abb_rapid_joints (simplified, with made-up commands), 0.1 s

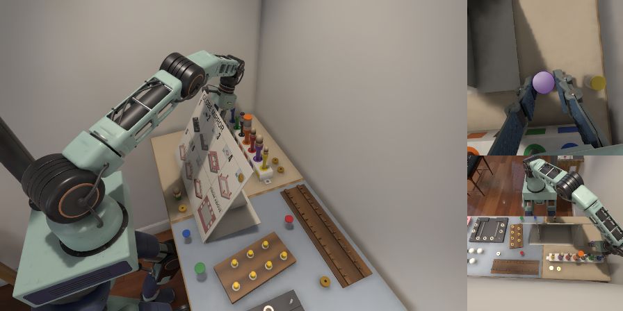R joints -32 71 20 45 -7 83 -144, 455 421 43, -36 -5 -93, -14 99 0, 30. Torso joints 340. Base. Camera 226 -401 714, 26 67 -70, 93 -37 0
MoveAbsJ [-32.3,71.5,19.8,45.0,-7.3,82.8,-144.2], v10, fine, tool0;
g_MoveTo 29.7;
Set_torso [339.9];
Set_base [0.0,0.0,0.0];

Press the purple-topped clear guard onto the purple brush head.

MoveAbsJ [-32.5,70.6,20.0,43.4,-7.2,85.1,-144.1], v100, fine, tool0;
g_MoveTo 18.5;
Set_base [0.0,0.1,0.0];
